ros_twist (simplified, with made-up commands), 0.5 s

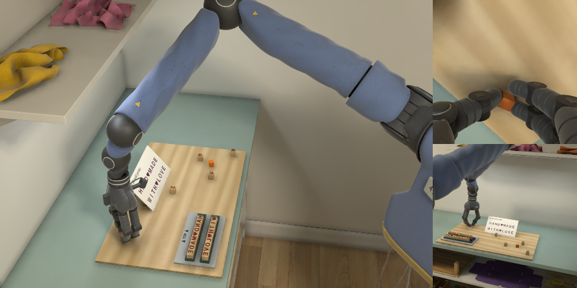R 769 -553 834, 2 4 -100, -18 98 3, 9, tips 0 -15 176, 15 14 177, -15 18 178. Base. Camera 1017 576 1920, -36 -74 -57, -90 43 1

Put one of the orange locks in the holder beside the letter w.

twist: {linear: {x: -0.153, y: 0.021, z: 0.097}, angular: {x: 0.03, y: 0.01, z: 0.69}}
gripper: {position: 0.000}
thumb: {thumb_x: 0.000, thumb_y: 0.003, thumb_z: -0.003}
index: {index_x: 0.000, index_y: -0.003, index_z: -0.003}
middle: {middle_x: 0.000, middle_y: -0.006, middle_z: -0.002}
cmd_vel: {linear: {x: 0.000, y: 0.000}, angular: {z: 0.000}}
